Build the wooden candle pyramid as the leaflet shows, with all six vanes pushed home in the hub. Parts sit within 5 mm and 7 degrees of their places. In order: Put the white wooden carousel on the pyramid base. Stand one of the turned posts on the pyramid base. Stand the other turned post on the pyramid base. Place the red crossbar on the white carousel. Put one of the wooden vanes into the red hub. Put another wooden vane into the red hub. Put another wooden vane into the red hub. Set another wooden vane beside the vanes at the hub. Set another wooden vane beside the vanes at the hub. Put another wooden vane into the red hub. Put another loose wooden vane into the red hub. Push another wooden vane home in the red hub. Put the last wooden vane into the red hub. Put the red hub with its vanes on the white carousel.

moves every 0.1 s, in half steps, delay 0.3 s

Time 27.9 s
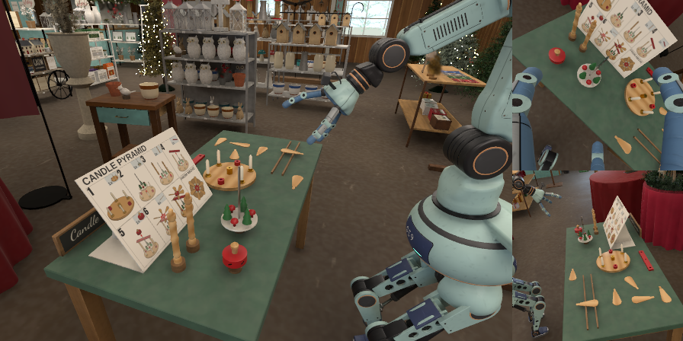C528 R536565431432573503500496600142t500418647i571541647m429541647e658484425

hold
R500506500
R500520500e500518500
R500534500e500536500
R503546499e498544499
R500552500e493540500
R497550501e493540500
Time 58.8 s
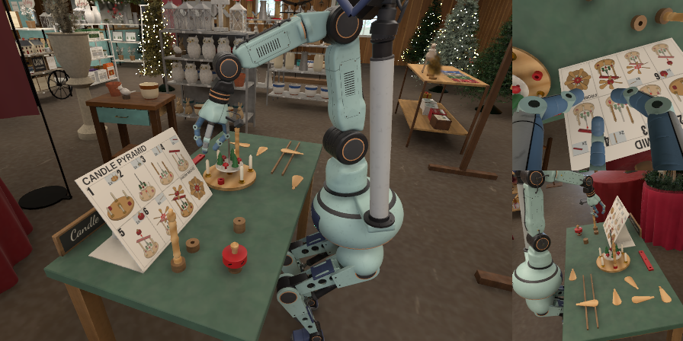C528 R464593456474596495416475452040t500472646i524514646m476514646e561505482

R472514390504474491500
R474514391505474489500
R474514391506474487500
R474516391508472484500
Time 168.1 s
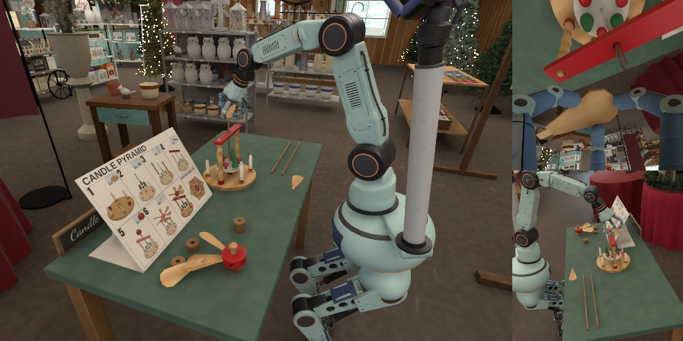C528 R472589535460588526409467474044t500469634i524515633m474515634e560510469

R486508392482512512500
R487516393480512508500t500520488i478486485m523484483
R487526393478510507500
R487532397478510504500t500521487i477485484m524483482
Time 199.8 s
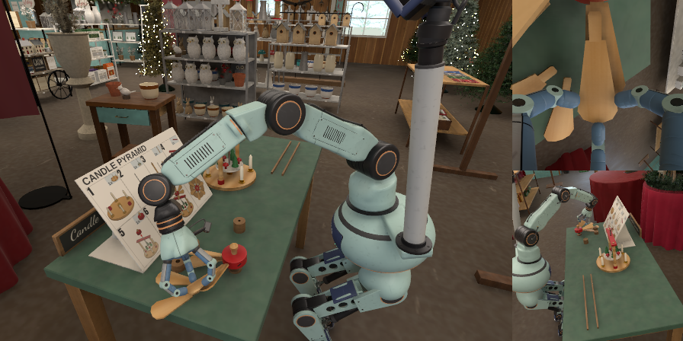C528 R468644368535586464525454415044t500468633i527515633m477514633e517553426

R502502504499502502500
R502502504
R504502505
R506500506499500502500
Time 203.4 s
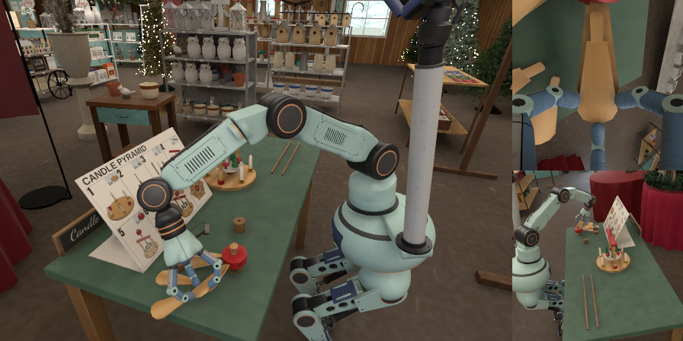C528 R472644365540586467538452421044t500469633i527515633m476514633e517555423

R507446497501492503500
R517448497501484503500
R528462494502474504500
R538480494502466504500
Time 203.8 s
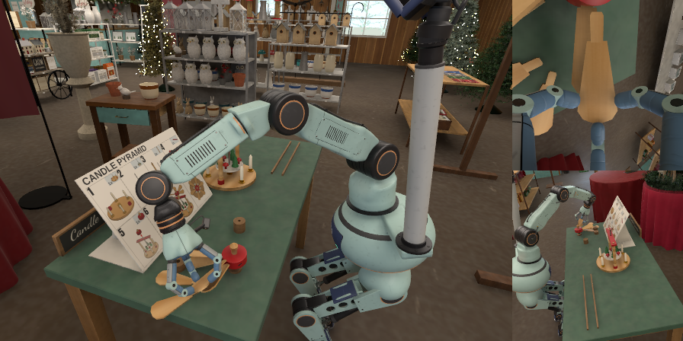C528 R472638365540586468540452421044t500469633i527515633m476514633e518552423

R543492493502464504500
R546498492503462502500
R546500492502462501500
R544502491502462501500
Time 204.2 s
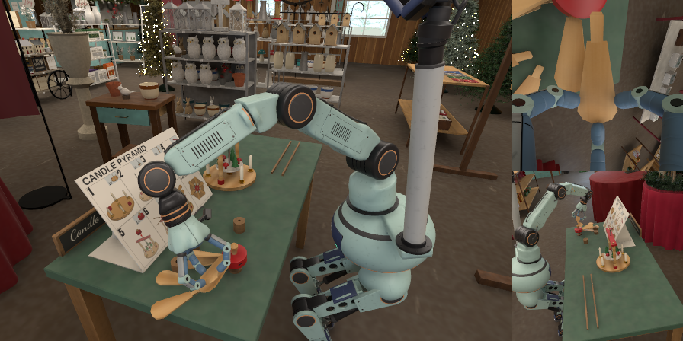C528 R479631364542588477556455431044t500469633i527515633m476514633e522548422

R545502494501464498500
R546502492502464497500
R544504491502462497500
R544506491502464494500
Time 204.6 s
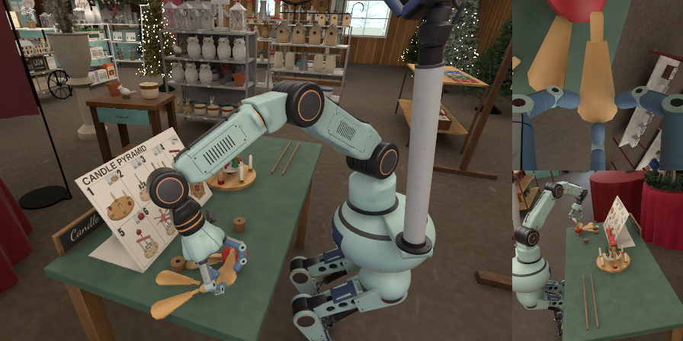C528 R488631363545588490572457447044t500469633i527515633m476514633e525546417

R546508492500464493500
R545508494500464493500
R542508494500466493500
R538510494499470490500
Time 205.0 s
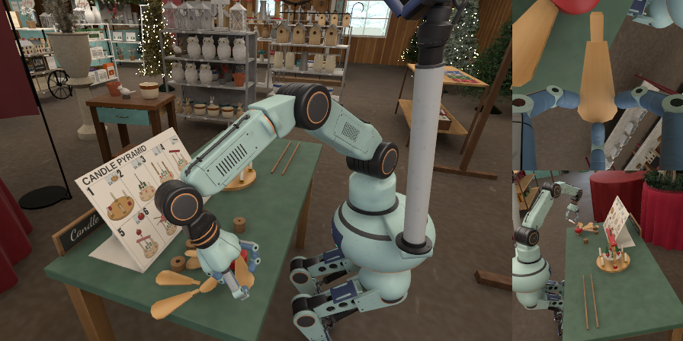C528 R499632362549587505584454470044t500469633i527515633m476514633e528546413

R524518499500480493500i475476477m516490489
R509524504499490497500
R500530507
R496532509
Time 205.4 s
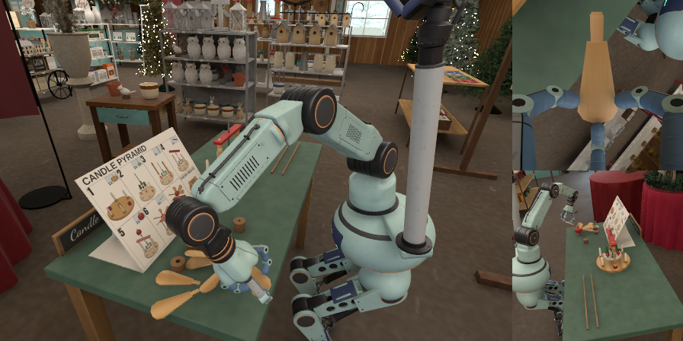C528 R508635361552584517586449491044t500469633i527515633m476514633e530547408

R493532510
R494528508500500500500
R497518505
hold
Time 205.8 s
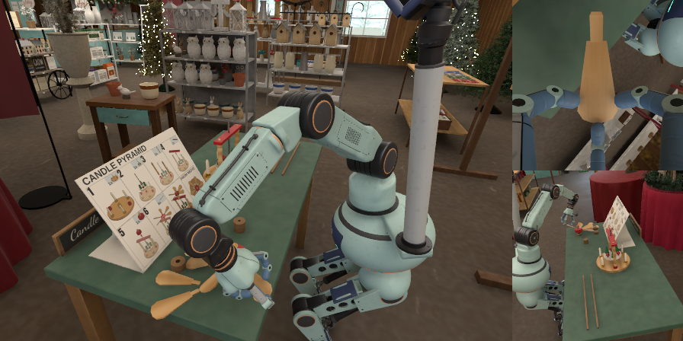C528 R508641363552584518585448494044t500469633i527515633m476514633e529549407

hold
hold
R498498506
R495496511501500498500
R495498511
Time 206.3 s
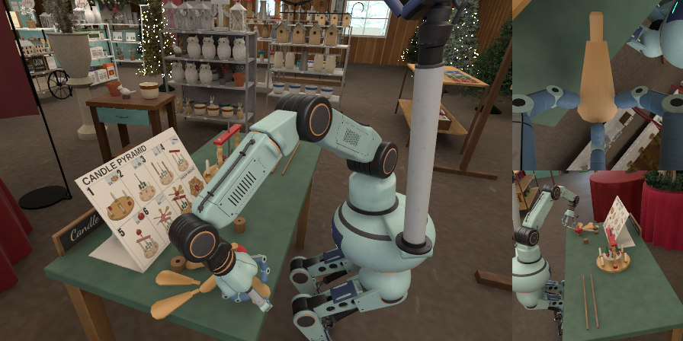C528 R507644363552584518585448494044t500469633i527515633m476514633e528551407

R497500508
R497500508
R496498507497500501500
R496494507493500500500
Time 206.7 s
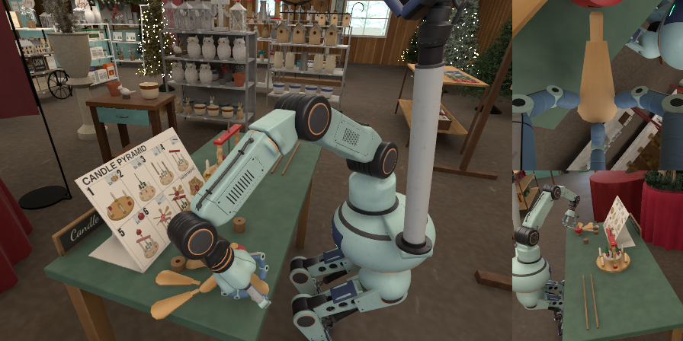C528 R506644365552583519585448493044t500469633i527515633m476514633e528550408

R498488506488502499500
R497486508487502501500
R497488508487500501500
R498494506i476477478
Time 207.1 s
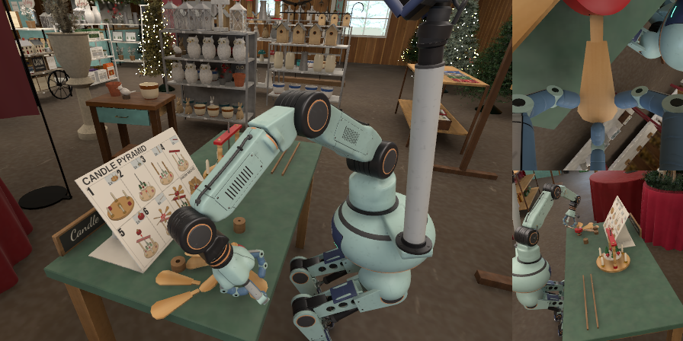C528 R506643367553584516585447495044t500469633i527515633m476514633e528549409

hold
hold
R501500503502498497500i475476477m516489489
R501502506503494495500
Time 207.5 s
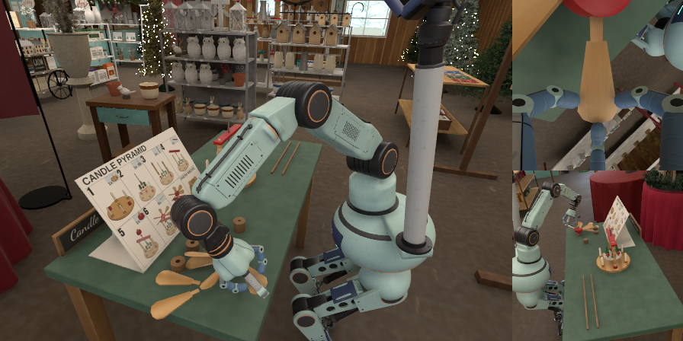C528 R506641368552585509585448499044t500469633i527515633m476514633e528545413

R498504506
R494504508
R493504510502500501500
R495504511
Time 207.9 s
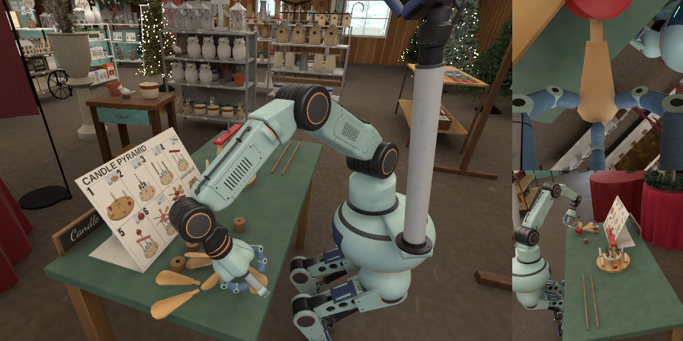C528 R506641368554583512584446500044t500469633i527515633m476514633e528546412

R495502511
R492502512i476477478
R492502512
R492502512i476476477
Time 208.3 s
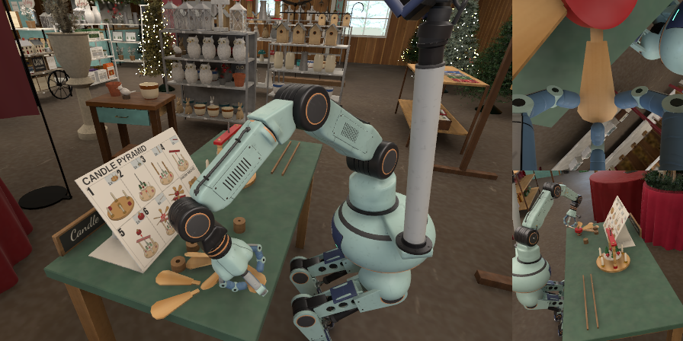C528 R505642370553584512584446500044t500468633i527515633m476514633e527546413

hold
hold
hold
R499506502505500503500
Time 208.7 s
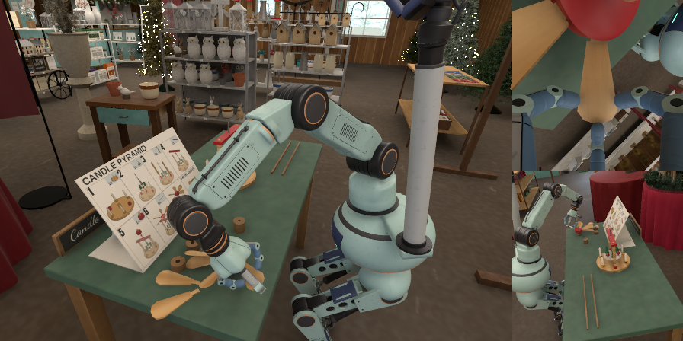C528 R504642371553584512584446500044t500469633i527515633m476514633e527546414

R501510498508500506500t500517490i478483483m512492492
R502510497508500506500t500506497i493493496m504497498
R502508497507500504500t500499501i501500500m499501500
Rt500497504i503502501m497502500
Rt500495507i505503503m495503500
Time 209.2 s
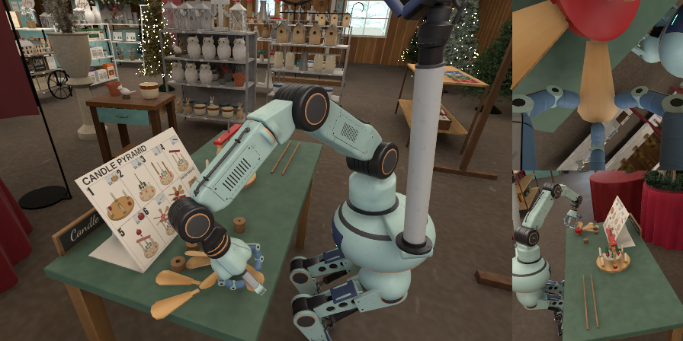C528 R504643371552584515585448498044t500468633i527515633m476514633e527547413

Rt500499503i505503505m493504505
Rt500500499i503502503m495503504
hold
hold
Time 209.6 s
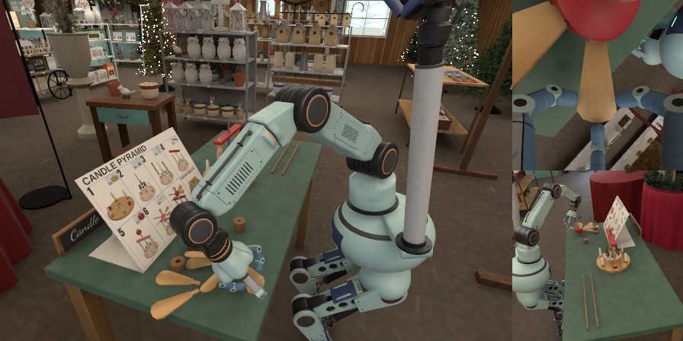C528 R504644371550585517586450497047t500467636i528516634m475515633e528547412

hold
R492480497i499499499m501499499
R484458494502502501500
R482452495500506507500
